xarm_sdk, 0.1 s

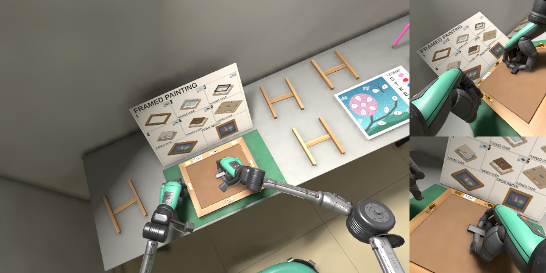R 648 -6 20, 1 39 -92, 100 2 2, 5, tips 18 33 106, 18 59 108, 6 45 62, -10 43 56, -22 42 51. L 647 143 69, 27 -28 -92, -83 42 -37, 0, tips 21 -44 80, 18 -48 124, 6 -44 74, -10 -40 67, -22 -38 60. Base. Camera 380 14 1009, 42 -2 -91, -37 -92 -15
right.set_servo_cartesian([648.2, -5.9, 19.9, 178.9, -22.7, 91.6])
right.set_gripper_position(40)
right.move_thumb(18.1, 32.5, 106.5)
right.move_index(18.1, 59.1, 108.2)
right.move_middle(6.2, 44.9, 62.4)
right.move_ring(-10.1, 42.6, 55.6)
right.move_little(-22.1, 41.9, 50.8)
left.set_servo_cartesian([646.8, 142.9, 69.3, -158.0, -7.0, -119.5])
left.set_gripper_position(0)
left.move_thumb(20.8, -44.3, 80.2)
left.move_index(17.6, -47.5, 124.5)
left.move_middle(6.2, -43.5, 74.2)
left.move_ring(-10.2, -40.4, 66.6)
left.move_little(-22.5, -38.4, 59.6)
base.move(0.0, 0.0, 0.0)

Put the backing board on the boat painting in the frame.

right.set_servo_cartesian([647.7, -6.4, 18.2, 178.8, -22.5, 91.6])
right.set_gripper_position(0)
right.move_thumb(18.1, 40.5, 102.4)
right.move_index(20.1, 49.2, 102.4)
right.move_middle(6.3, 45.0, 62.3)
right.move_ring(-10.7, 42.1, 56.1)
right.move_little(-21.6, 41.4, 51.2)
left.set_servo_cartesian([646.7, 143.3, 69.3, -158.0, -7.0, -119.5])
left.move_thumb(21.0, -43.9, 79.9)
left.move_index(16.9, -47.7, 124.1)
left.move_middle(6.5, -43.1, 74.4)
left.move_ring(-10.3, -40.4, 66.5)
left.move_little(-22.3, -38.5, 60.4)
